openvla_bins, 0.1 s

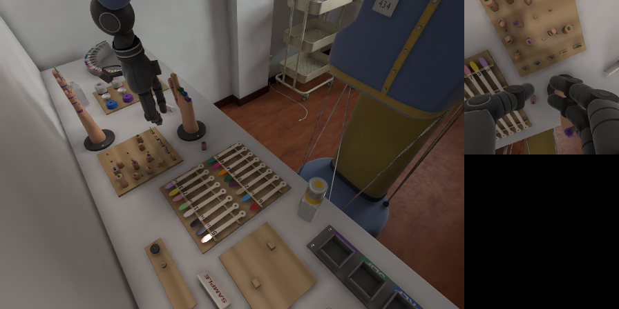R -210 -116 672, 7 59 81, -20 -78 59, 20, tips 0 -22 176, 15 21 178, -15 20 178. Base. Camera 1365, -5 -66 -75

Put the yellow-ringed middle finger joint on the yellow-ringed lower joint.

128 135 129 129 122 115 33 128 128 128 128 128 128 128 128 128 128 128 128
